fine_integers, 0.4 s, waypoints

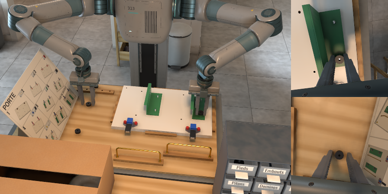R 508 -216 834, 0 0 -100, 2 -100 0, 41. L 529 323 851, 0 0 -100, 0 100 0, 24. Base. Camera 1726 241 1935, -76 -11 -65, -14 99 -1
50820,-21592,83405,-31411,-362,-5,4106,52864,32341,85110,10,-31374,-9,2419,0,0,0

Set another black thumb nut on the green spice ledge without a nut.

50811,-21622,82686,-31414,-362,11,4106,52906,32293,85000,7,-31389,37,0,1,0,-2
